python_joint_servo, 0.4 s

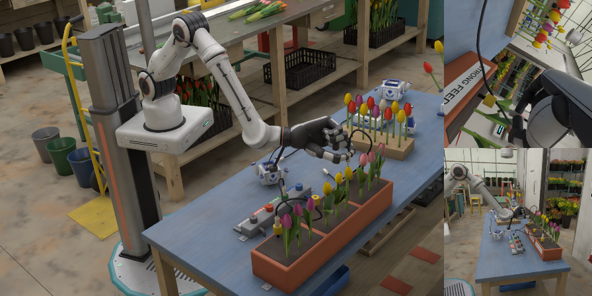R joints 23 41 100 -34 -66 -37, 846 -172 185, 93 -32 -15, 33 95 1, 0, tips 24 53 154, 26 78 156, 9 64 89, -15 61 80, -31 59 73. Torso joints 517. Base. Camera 1178 -1551 997, -43 77 -47, 89 44 -11
arm.servo_j([0.405, 0.721, 1.752, -0.592, -1.159, -0.644])
arm.gripper.move(0.000)
arm.move_thumb(0.024, 0.053, 0.154)
arm.move_index(0.026, 0.078, 0.156)
arm.move_middle(0.009, 0.064, 0.089)
arm.move_ring(-0.015, 0.061, 0.080)
arm.move_little(-0.031, 0.059, 0.073)
torso.move(0.517)
base.move(0.000, 0.000, 0.000)

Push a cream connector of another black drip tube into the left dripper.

arm.servo_j([0.403, 0.729, 1.751, -0.585, -1.158, -0.647])
arm.move_thumb(0.029, 0.079, 0.138)
arm.move_index(0.031, 0.052, 0.140)
arm.move_middle(0.009, 0.063, 0.090)
arm.move_ring(-0.015, 0.061, 0.079)
arm.move_little(-0.030, 0.059, 0.073)
